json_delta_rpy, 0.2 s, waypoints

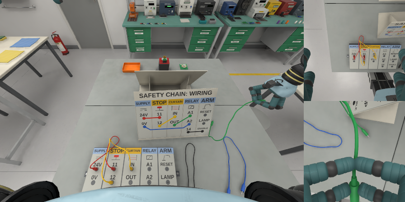R 422 -459 1120, -5 24 -97, 97 23 1, 0, tips 19 -6 109, 19 7 109, -19 11 108, -19 -11 109. L 469 270 1469, 0 0 -100, 0 -100 0, 112, tips 19 66 131, 19 -66 131, -19 -66 131, -19 66 131. Base. Head 0 53. Camera 128 -1 1523, 60 0 -80, 0 -100 0

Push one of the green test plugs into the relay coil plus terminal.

{"right": {"position": {"x": 0.0, "y": -10.0, "z": 40.0}, "rotation": {"roll": 8.2, "pitch": 2.5, "yaw": -19.9}, "thumb": {"thumb_x": 0.0, "thumb_y": 6.5, "thumb_z": -4.9}, "index": {"index_x": 0.0, "index_y": -9.0, "index_z": -6.4}, "middle": {"middle_x": 0.0, "middle_y": -9.9, "middle_z": -7.0}, "ring": {"ring_x": 0.0, "ring_y": 9.7, "ring_z": -6.4}}, "left": {"position": {"x": 0.1, "y": 0.1, "z": -0.6}, "rotation": {"roll": -0.1, "pitch": -0.1, "yaw": 0.0}}, "base": {"forward": 0.8, "left": 0.0, "turn_left": 0.0}, "head": {"pan": 0.3, "tilt": -0.4}}
